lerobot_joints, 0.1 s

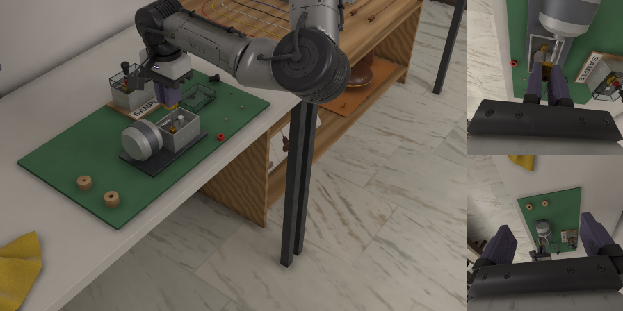R joints 85 9 -87 68 -96 91 -121, 609 1 370, 0 0 -100, 0 -100 0, 94. L joints 46 32 -94 124 43 -89 94, 275 79 137, 0 0 -100, 0 -100 0, 13. Torso joints 514. Camera 950 783 833, -58 -46 -67, -61 79 -1
{"right_j1.pos": 85.1, "right_j2.pos": 8.9, "right_j3.pos": -86.6, "right_j4.pos": 67.8, "right_j5.pos": -95.5, "right_j6.pos": 90.6, "right_j7.pos": -121.2, "right_grip.pos": 100, "left_j1.pos": 45.5, "left_j2.pos": 31.9, "left_j3.pos": -94.0, "left_j4.pos": 124.3, "left_j5.pos": 43.5, "left_j6.pos": -89.2, "left_j7.pos": 94.1, "left_grip.pos": 13, "t1.pos": 514.4}

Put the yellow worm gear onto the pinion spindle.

{"right_j1.pos": 85.1, "right_j2.pos": 8.9, "right_j3.pos": -86.6, "right_j4.pos": 67.8, "right_j5.pos": -95.5, "right_j6.pos": 90.6, "right_j7.pos": -121.2, "right_grip.pos": 100, "left_j1.pos": 45.0, "left_j2.pos": 32.0, "left_j3.pos": -94.3, "left_j4.pos": 123.6, "left_j5.pos": 42.9, "left_j6.pos": -88.5, "left_j7.pos": 93.7, "left_grip.pos": 0, "t1.pos": 514.4}
